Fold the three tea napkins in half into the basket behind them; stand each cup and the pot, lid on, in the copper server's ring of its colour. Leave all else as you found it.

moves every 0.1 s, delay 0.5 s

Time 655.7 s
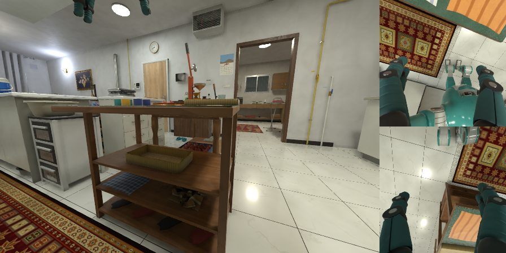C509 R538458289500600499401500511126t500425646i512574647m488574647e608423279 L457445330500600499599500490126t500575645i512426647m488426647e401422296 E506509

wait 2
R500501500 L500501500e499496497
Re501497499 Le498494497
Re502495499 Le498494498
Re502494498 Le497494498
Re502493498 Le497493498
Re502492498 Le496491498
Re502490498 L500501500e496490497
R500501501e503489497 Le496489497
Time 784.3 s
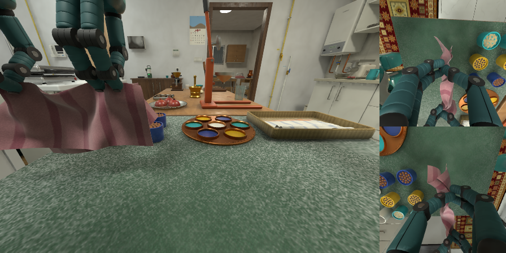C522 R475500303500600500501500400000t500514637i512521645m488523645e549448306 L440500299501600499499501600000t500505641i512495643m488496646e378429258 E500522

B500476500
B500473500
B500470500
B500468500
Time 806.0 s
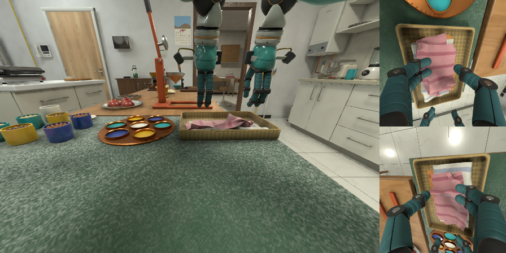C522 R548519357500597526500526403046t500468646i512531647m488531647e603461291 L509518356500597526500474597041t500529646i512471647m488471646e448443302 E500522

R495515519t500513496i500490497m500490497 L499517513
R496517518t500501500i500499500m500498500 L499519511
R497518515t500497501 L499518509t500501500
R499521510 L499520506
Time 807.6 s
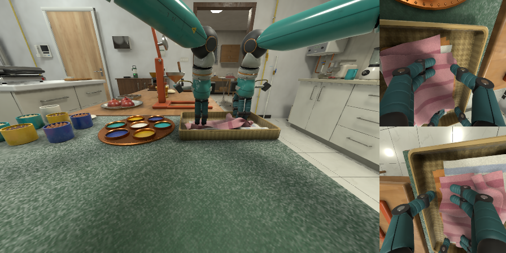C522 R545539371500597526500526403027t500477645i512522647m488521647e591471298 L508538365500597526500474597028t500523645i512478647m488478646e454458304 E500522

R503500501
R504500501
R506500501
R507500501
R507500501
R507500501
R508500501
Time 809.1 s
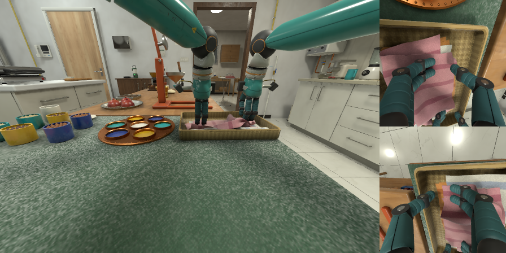C522 R552539372500597526500526403027t500477645i512522647m488521647e595472296 L508538365500597526500474597028t500523645i512478646m488478646e454458304 E500522

hold
R500498500
R499497501
R499495501
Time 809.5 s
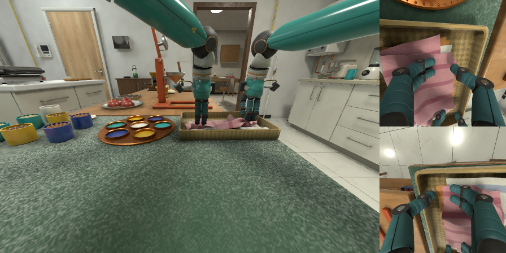C522 R553539372500597526500526403027t500477645i512522647m488521647e595471296 L508538365500597526500474597028t500523645i512478646m488478646e454458304 E500522

R498493501
R496494501
R493496502
R490498502 L500501500i500499500
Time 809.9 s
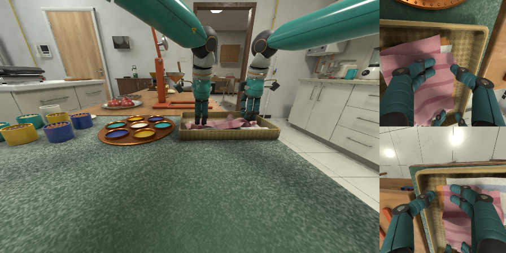C522 R553538372500597526500526403027t500477645i512522647m488521647e595471296 L508538365500597526500474597028t500523645i512478646m488478646e454458304 E500522

R488498502
R488499502
R489500501 Li500498501
R492503501 L500501500
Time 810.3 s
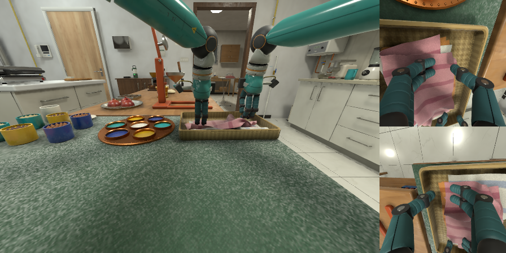C522 R551536373500597526500526403027t500477645i512522647m488521647e594470297 L508538365500597526500474597028t500523645i512478646m488478646e454458304 E500522

R496505501
R498508501
R498509500
R499507500
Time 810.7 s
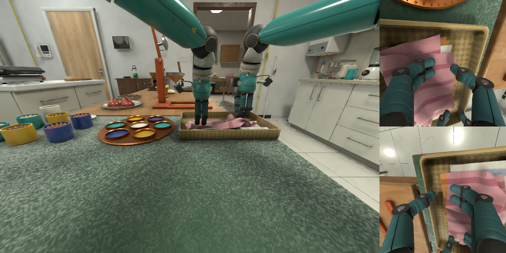C522 R546535374500597526500526403027t500477645i512522647m488521647e590471298 L508539365500597526500474597028t500523645i512478646m488478646e454458304 E500522

R500504500 L500501500
R500502501
hold
R500501500
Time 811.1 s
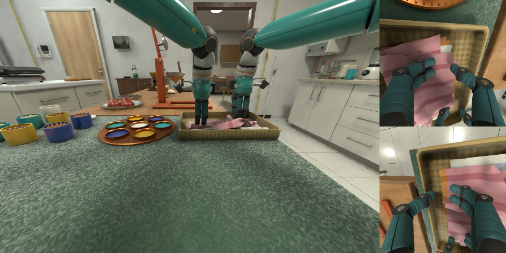C522 R545538374500597526500526403027t500477645i512522647m488521647e589472299 L508539365500597526500474597028t500523645i512478647m488478646e454458304 E500522

Rm500501500
hold
Ri500501500
R501501500
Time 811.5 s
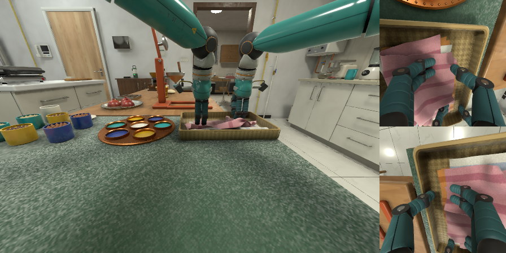C522 R545539374500597526500526403027t500477645i512521647m488521646e588473299 L508539365500597526500474597028t500523645i512478646m488478646e454458304 E500522

R503501500
R505501501m500502501 Li500497501
R506501501
R507501500
R507501500i500502501e504496499
R507501500
R507501500
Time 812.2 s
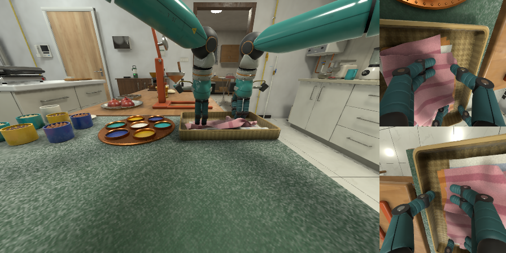C522 R546539374500597526500526403027t500477645i512521646m488521646e589473299 L508539365500597526500474597028t500523645i512478646m488478646e455458304 E500522

R507501500
R506501501i500501500m500503501
R504501501
hold
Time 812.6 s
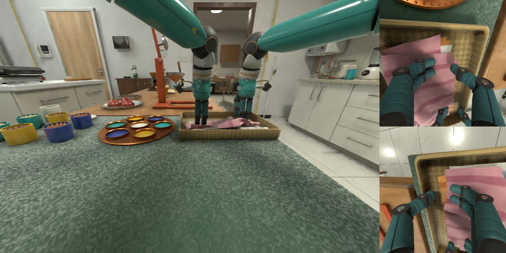C522 R548539374500597526500526403027t500477645i512522647m488521646e591472298 L508539365500597526500474597028t500523645i512478646m488478646e454458304 E500522

Li500496501
hold
hold
L499501500
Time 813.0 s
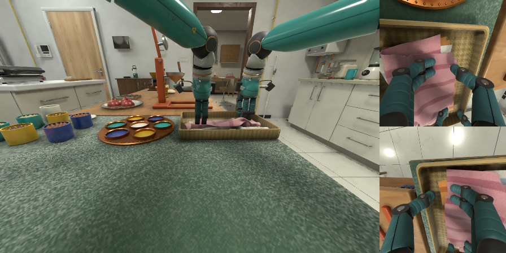C522 R551539374500597526500526403028t500477645i512522647m488522647e592471298 L508538365500597526500474597028t500523645i512478647m488478646e454458304 E500522

R499501500
R496501500 L497501499
R494501501 L496501499
R493501501 L495501499
R492501501 L493501498
R491501501 L493501498
R490501500 L493501498
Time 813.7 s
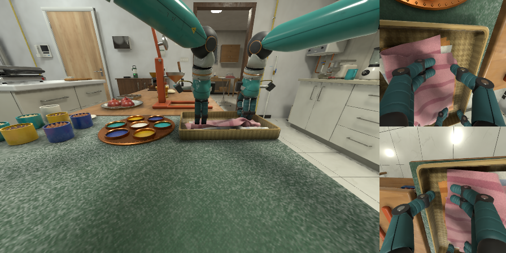C522 R551539374500597526499526403028t500477645i512522647m488522647e592471298 L508538365500597526500474597028t500523645i512478647m488478646e454458304 E500522

R491501500m500503501 L493501498
R491500500i500500501 L493501498
R491500501 L494501498
R493501501 L495500499
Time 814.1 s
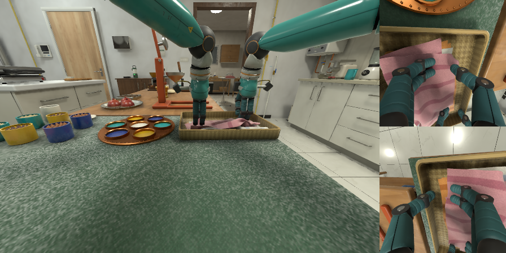C522 R548539374500597526500526403028t500477645i512522647m488522647e590472299 L506538364500597526500474597028t500523645i512478646m488478646e451457304 E500522

R495501500 L496500500
R497501500m500502500 L498501500
Ri500500499 L499501500
Li500497501
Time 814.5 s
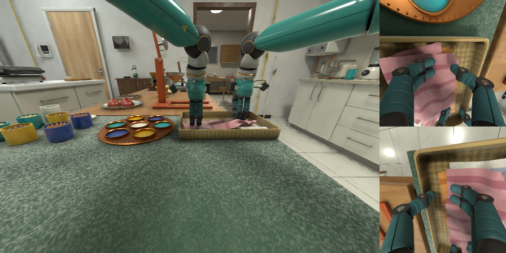C522 R545539374500597526500526403028t500477645i512522647m488522647e588472299 L503538363500597526500474597028t500523645i512478646m488478646e448455305 E500522

hold
hold
Lm500499501
R501500499 Li500498501
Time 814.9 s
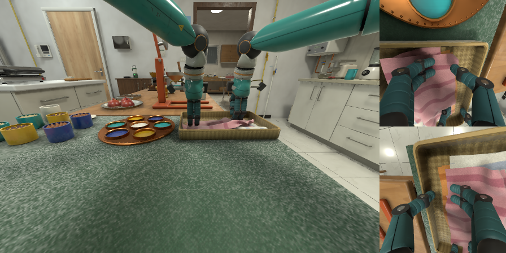C522 R543539374500597526500526403028t500477645i512522647m488523647e587472300 L502538362500597526500474597028t500523645i512477647m488478646e447455305 E500522

R502500497
R503501495m500501500
R504501495
R505500495m500501501
R504500495
R503500495
R503500497 Li500499500
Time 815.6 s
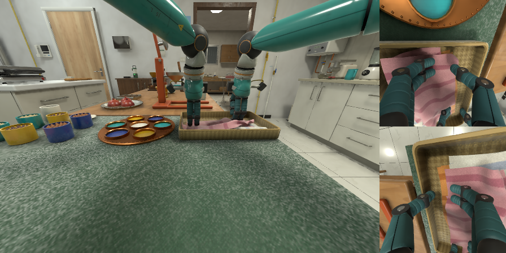C522 R543539373500597526500526403028t500477645i512522646m488523646e589472299 L502538362500597526500474597028t500523645i512477647m488478647e447455305 E500522

R502500498
Lm500498500
hold
hold
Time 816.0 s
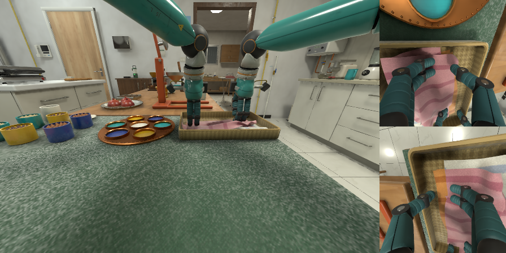C522 R545539371500597526500526403027t500477645i512522646m488522647e592471298 L502538362500597526500474597028t500523645i512477647m488478647e447455305 E500522

R500499500
R500497500
R500494500
R500493501m500500499
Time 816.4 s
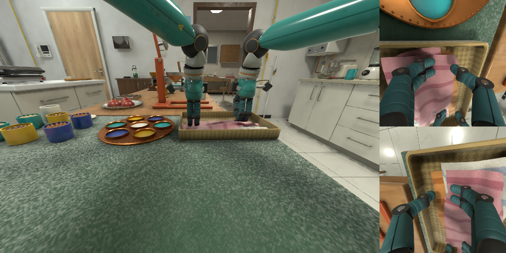C522 R546539370500597526500526403028t500477645i512522646m488522647e593471297 L502538362500597526500474597028t500523645i512478647m488478647e447455305 E500522

R500495501
hold
hold
Li500499500
Rt500504500i500497500m500497500
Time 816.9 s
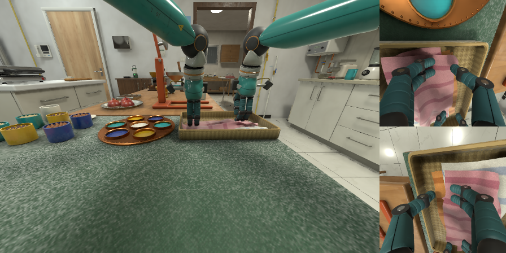C522 R546537370500597526500526403028t500477645i512522646m488523647e593470297 L502538362500597526500474597028t500523645i512478647m488478647e447455305 E500522

R499500500500500498500t500505500i500496500m500496500
R498499501500500496500t500505500i500496500 Li500500501
R497498502500500494500t500503500i500496500m500496500
R497499503500500492500t500503499i500498500m500498500
R496500503500500490500t500511496i500493498m500493498
R496500504500500490500t500503499i500499500m500499500
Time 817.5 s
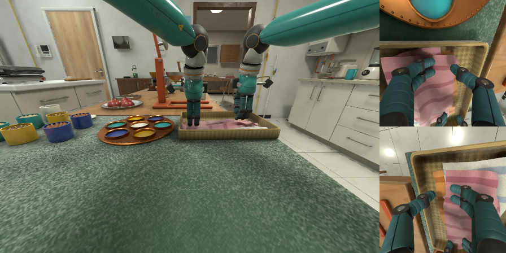C522 R546536370501597526500526403025t500479645i512521646m488521646e592470298 L502538362500597526500474597028t500523645i512478646m488478647e447455305 E500522

R497500504500500491500t500507497i500494498m500494498 Li500499500
R497500504500500493500t500494502i500502501m500501501
R498502504500500495500
R499503504
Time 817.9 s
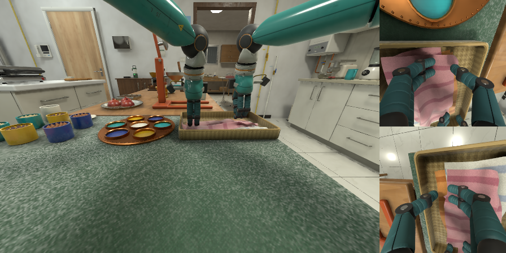C522 R545536371510596526503526403016t500483645i512517646m488517646e586469300 L502538362500597526500474597028t500523645i512478647m488478647e447455305 E500522

R500506503
R500509502
R500509502
R500506502 Lm500499500
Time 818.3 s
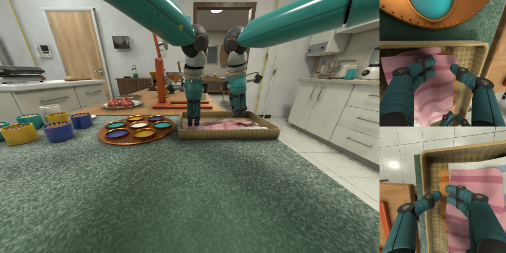C522 R544536373522594526506525403009t500487644i512513645m488514645e580469302 L502538362500597526500474597028t500523645i512478647m488478647e447455305 E500522

hold
hold
Rm500501501
hold
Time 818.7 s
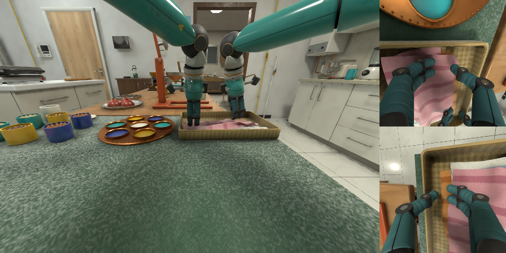C522 R544539374523594526506525403015t500483645i512515646m488515646e578471303 L502538362500597526500474597028t500523645i512478647m488478647e447455305 E500522

Rm500502501 Li500499500m500499501
hold
R501501501
R503502502
R505502503m500502501
R506502503
R507502502m500503501
R508501502
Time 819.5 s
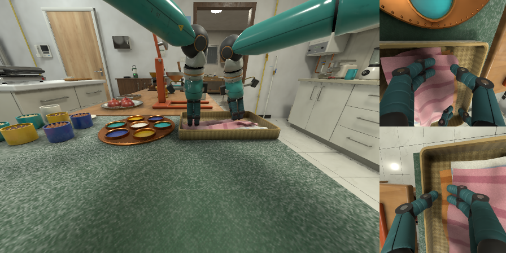C522 R544539374523594526506525403015t500483645i512515646m488515646e578471303 L502538362500597526500474597028t500523645i512478647m488478647e447455305 E500522

R509501502
R509501502e503497500
R508501501
R507501501500500499500
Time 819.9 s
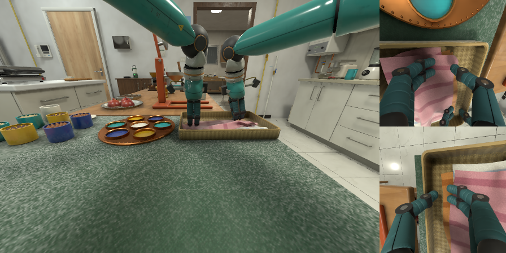C522 R546539375523594526506525403015t500483645i512515646m488515646e579471303 L502538362500597526500474597028t500523645i512478646m488478647e447455305 E500522

R504501501 Lm500498500
R503501501t500499501
hold
hold
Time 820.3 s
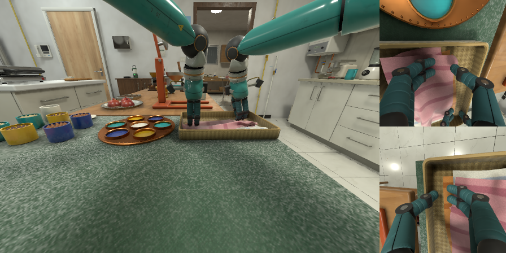C522 R549539376523594526506525403015t500483645i512515646m488516646e580470302 L502538362500597526500474597028t500523645i512478646m488478647e447455305 E500522

Rm500503502
hold
R501500501 L500500500
R501497501 L500498500
